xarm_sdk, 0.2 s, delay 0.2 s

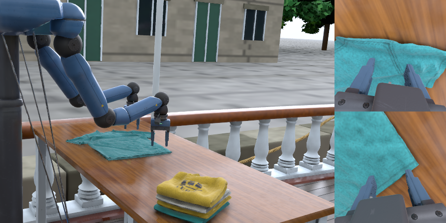R 571 -166 50, 1 0 -100, 86 -50 1, 59. L 600 194 49, 1 1 -100, 84 -54 0, 60. Base. Camera -477 -1854 612, 53 83 -20, 85 -53 6
right.set_servo_cartesian([571.0, -165.8, 50.3, 179.4, -0.1, 59.7])
right.set_gripper_position(534)
left.set_servo_cartesian([599.8, 194.2, 49.2, 179.8, -0.7, 57.3])
left.set_gripper_position(541)
base.move(0.0, 0.0, 0.0)

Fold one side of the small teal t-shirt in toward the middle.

right.set_servo_cartesian([588.0, -172.4, 46.0, 179.6, -0.1, 73.4])
right.set_gripper_position(398)
left.set_servo_cartesian([643.3, 156.3, 44.6, 179.9, -0.5, 53.9])
left.set_gripper_position(396)
